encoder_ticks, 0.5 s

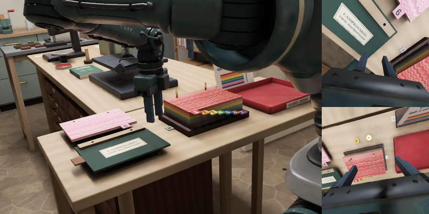R joints 113 35 -118 91 -72 76 58, 504 -186 207, 1 -1 -100, -15 -99 0, 110. L joints 99 34 -115 111 -90 69 -81, 406 125 98, 0 0 -100, 41 -91 0, 40. Torso joints 448. Base. Camera -252 615 423, 74 -58 -35, -64 -77 -8
3335,2452,711,3088,1229,2918,2706,110,3172,2439,739,3309,1023,2833,1130,40,448,0,0,2048

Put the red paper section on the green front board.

3335,2452,711,3088,1229,2917,2706,110,3159,2239,802,3257,1053,2861,951,40,448,0,0,2048
